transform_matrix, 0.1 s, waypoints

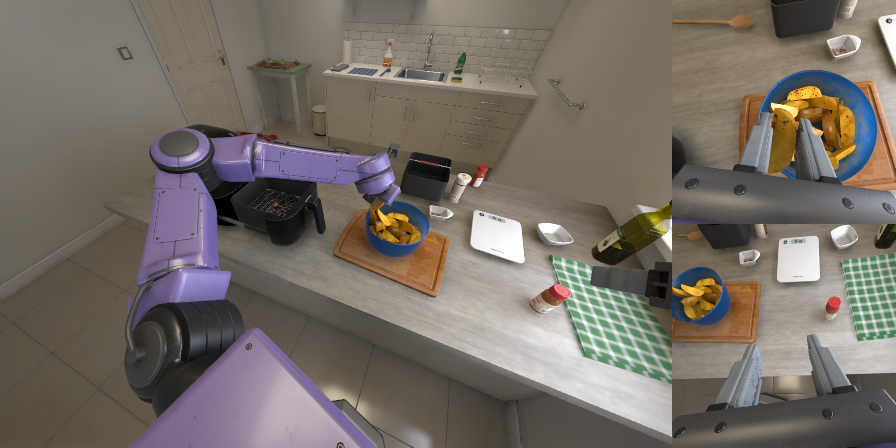R 481 -167 370, 60 24 -76, 37 -93 0, 50. L 601 259 233, 65 12 -75, -4 -98 -19, 27. Base. Head 38 46. Camera 113 50 644, 54 43 -72, 62 -78 0
right matrix: 0.711 0.372 0.597 0.481 0.283 -0.928 0.241 -0.167 0.644 -0.002 -0.765 0.370; gripper: 0.050
left matrix: 0.756 -0.043 0.653 0.601 -0.156 -0.981 0.116 0.259 0.636 -0.190 -0.748 0.233; gripper: 0.027
base: 0.000 0.000 0.000
head: 0.669 0.803

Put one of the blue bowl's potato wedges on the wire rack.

right matrix: 0.710 0.377 0.595 0.481 0.287 -0.926 0.244 -0.167 0.643 -0.002 -0.766 0.371
left matrix: 0.811 0.198 0.551 0.561 0.025 -0.952 0.304 0.298 0.585 -0.233 -0.777 0.239; gripper: 0.024
head: 0.651 0.803
